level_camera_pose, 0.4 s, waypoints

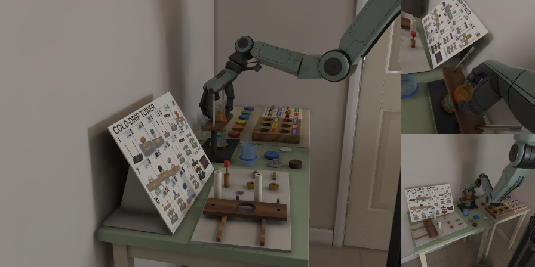R 61 376 1425, -1 100 1, -90 0 -43, 45, tips 20 23 149, 31 87 150, 8 87 150, -13 51 67. Base. Camera 529, 0 30 95, 100 1 0
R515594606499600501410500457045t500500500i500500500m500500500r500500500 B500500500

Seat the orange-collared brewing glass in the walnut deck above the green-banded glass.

R515594606499600501410500457044t499500500r500499501
